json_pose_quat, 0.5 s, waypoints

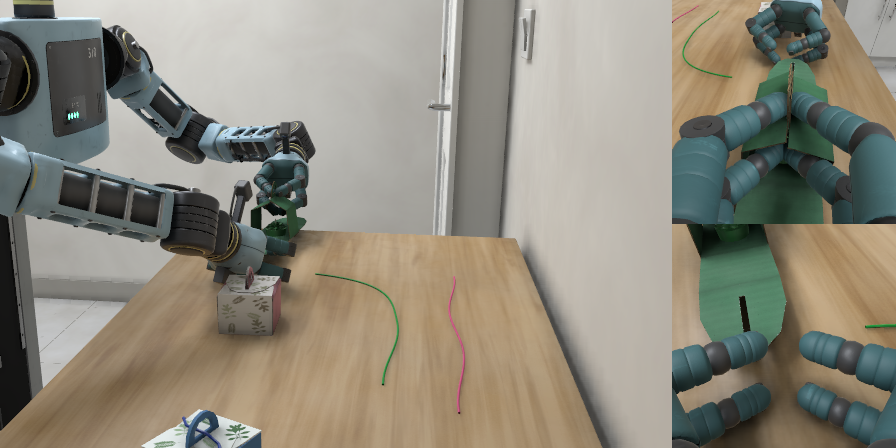R 449 -142 869, 23 83 -50, 96 -27 0, 16, tips 18 -16 109, 19 16 109, -19 16 109, -19 -16 109. L 436 39 920, 4 -96 -28, -100 -4 0, 0, tips 18 10 132, 19 -3 130, -19 -6 130, -19 5 130. Base. Camera 679 -1194 1237, -11 96 -27, 99 12 1
{"right": {"position": [0.449, -0.142, 0.869], "rotation": [0.302, -0.690, -0.525, -0.396], "gripper": 0.016, "thumb": [0.018, -0.016, 0.109], "index": [0.019, 0.016, 0.109], "middle": [-0.019, 0.016, 0.109], "ring": [-0.019, -0.016, 0.109]}, "left": {"position": [0.436, 0.039, 0.920], "rotation": [0.417, 0.577, -0.552, 0.434], "gripper": 0.000, "thumb": [0.018, 0.010, 0.132], "index": [0.019, -0.003, 0.130], "middle": [-0.019, -0.006, 0.130], "ring": [-0.019, 0.005, 0.130]}, "base": [0.000, 0.000, 0.000]}

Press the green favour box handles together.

{"right": {"position": [0.448, -0.107, 0.870], "rotation": [0.305, -0.689, -0.523, -0.398]}, "left": {"position": [0.434, 0.039, 0.919], "rotation": [0.402, 0.596, -0.532, 0.447], "thumb": [0.018, 0.001, 0.128], "index": [0.020, 0.010, 0.123], "middle": [-0.019, 0.004, 0.125], "ring": [-0.019, -0.005, 0.125]}}
